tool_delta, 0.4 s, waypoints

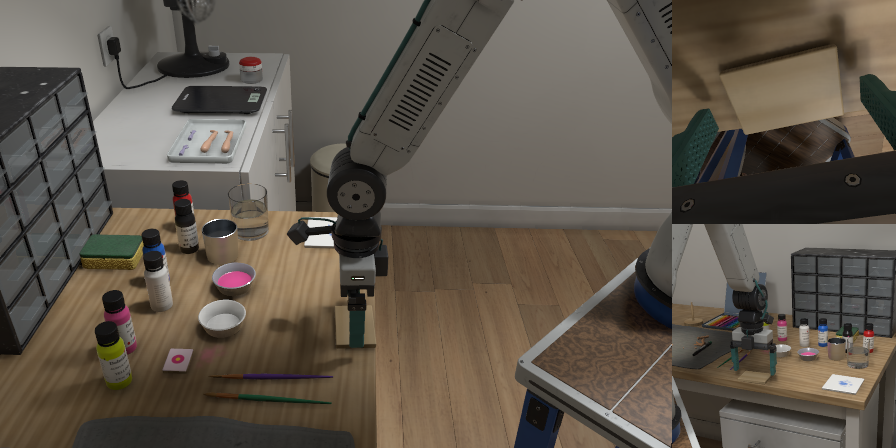R 27 624 737, 0 100 0, -2 0 100, 110. Camera 1407, 0 53 85, 100 0 0

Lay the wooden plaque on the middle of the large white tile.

R500501519500500499500
